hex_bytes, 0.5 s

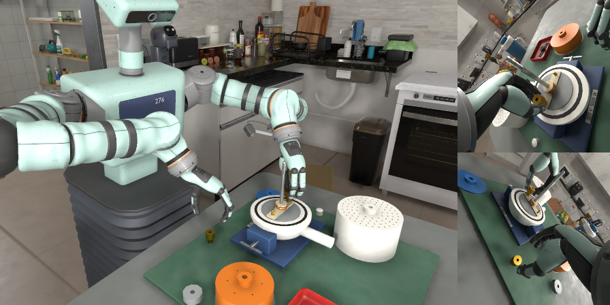R -39 407 609, 0 100 0, 95 0 -31, 50, tips 13 8 105, 20 70 106, 5 70 105. L 141 382 660, 1 100 0, -34 0 94, 13, tips 13 -26 104, 20 -53 105, 5 -51 105. Base. Camera 491, 0 40 92, 100 0 0

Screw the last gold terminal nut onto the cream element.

7EF7F78B88008008008057FE8448008007BD8008017BE8008008008007FF7FE822FE47F087B8208117A18188047C5811800800800
